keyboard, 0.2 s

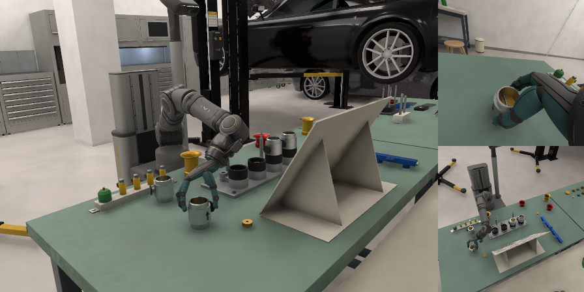R -61 365 758, 6 87 -49, -99 0 -12, 61, tips 13 2 105, 17 76 106, 3 76 106. Base. Camera 419, -1 28 96, 100 4 0

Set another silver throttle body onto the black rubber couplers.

> f2 x7 thumb 0 2 0 index 0 -2 0 middle 0 -3 0
